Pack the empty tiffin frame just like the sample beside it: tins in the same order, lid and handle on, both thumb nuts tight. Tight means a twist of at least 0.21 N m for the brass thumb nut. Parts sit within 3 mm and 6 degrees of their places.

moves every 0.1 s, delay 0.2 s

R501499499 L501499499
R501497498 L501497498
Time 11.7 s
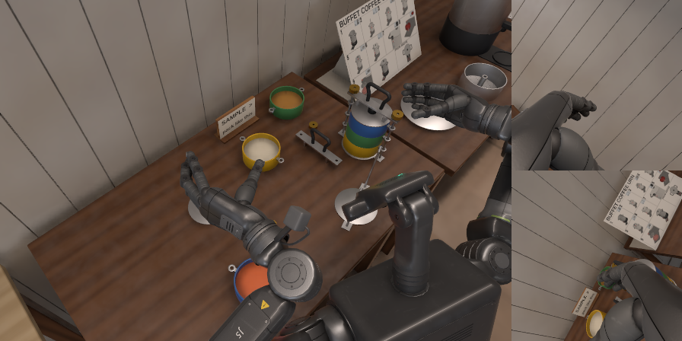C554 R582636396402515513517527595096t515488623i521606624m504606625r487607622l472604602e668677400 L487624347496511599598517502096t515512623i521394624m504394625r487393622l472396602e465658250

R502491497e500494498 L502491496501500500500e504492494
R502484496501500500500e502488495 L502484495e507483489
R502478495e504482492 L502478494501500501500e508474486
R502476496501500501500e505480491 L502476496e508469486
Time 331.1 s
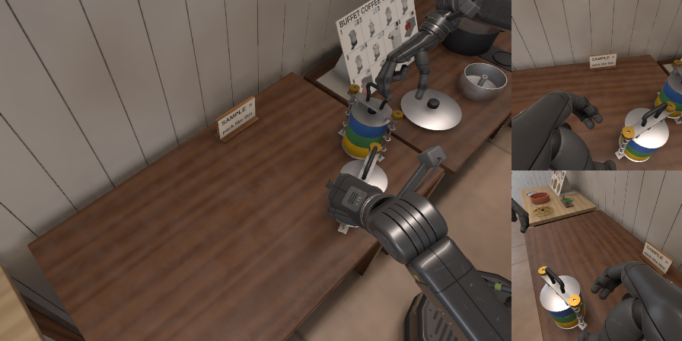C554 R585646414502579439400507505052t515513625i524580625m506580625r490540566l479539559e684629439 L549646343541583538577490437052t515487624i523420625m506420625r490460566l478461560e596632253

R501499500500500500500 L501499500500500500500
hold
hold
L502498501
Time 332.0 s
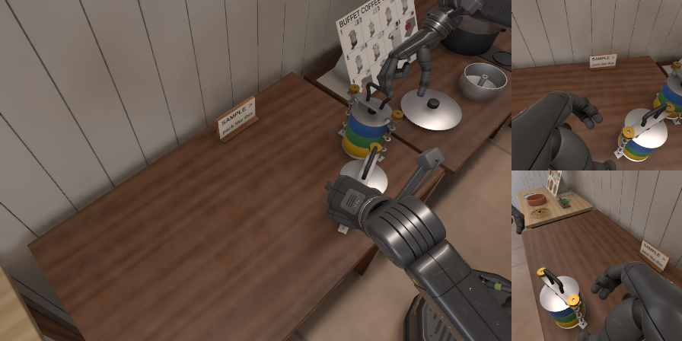C554 R586646414502579439400507506052t515513625i524580625m506580625r490540566l479539559e684628439 L549646343542582538577490437052t515487624i523420625m506420625r490460566l478461560e596632253

hold
hold
hold
hold
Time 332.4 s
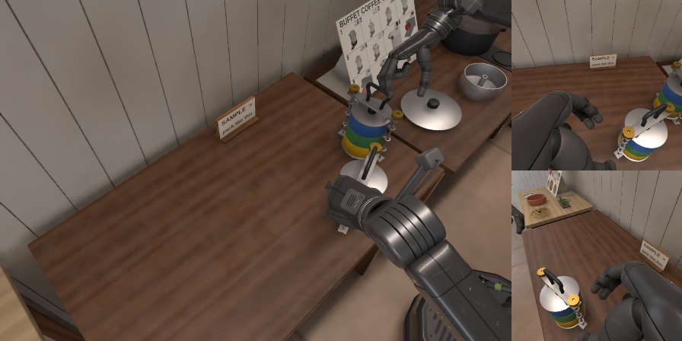C554 R586646414502579439400507506052t515513625i524580625m506580625r490540566l479539559e684628439 L549646343542582538577490437052t515487624i523420625m506420625r490460566l478461560e596632253

done
